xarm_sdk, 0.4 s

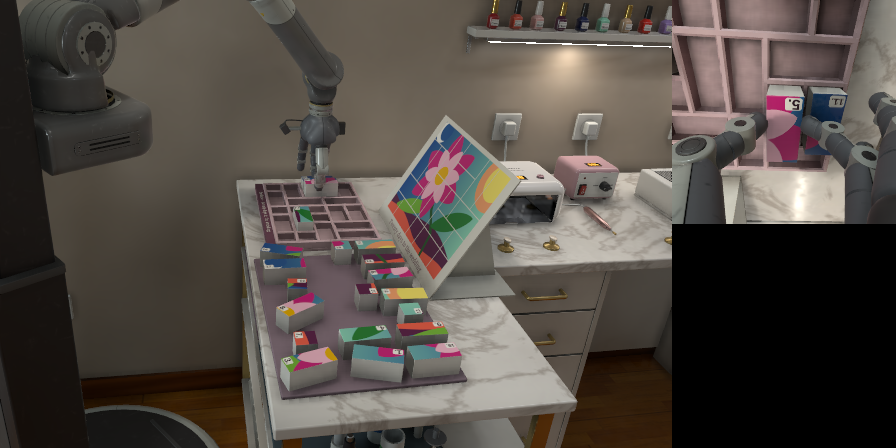R 708 63 71, 1 1 -100, 57 82 1, 33, tips 0 -29 175, 30 95 176, 0 27 178, -30 95 176. Base. Camera -403 -1050 717, 66 61 -44, 70 -71 6
arm.set_servo_cartesian([707.5, 62.6, 71.3, 179.3, 0.2, 145.5])
arm.set_gripper_position(185)
arm.move_thumb(0.0, -29.3, 175.5)
arm.move_index(30.3, 94.6, 176.5)
arm.move_middle(0.0, 27.2, 177.8)
arm.move_ring(-30.3, 94.8, 176.2)
base.move(0.0, 0.0, 0.0)

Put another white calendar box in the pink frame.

arm.set_servo_cartesian([707.6, 62.4, 71.4, 179.4, 0.3, 145.6])
arm.set_gripper_position(227)
arm.move_thumb(0.0, -33.0, 175.5)
arm.move_index(30.3, 96.3, 176.4)
arm.move_middle(0.0, 30.8, 177.9)
arm.move_ring(-30.3, 94.9, 176.1)
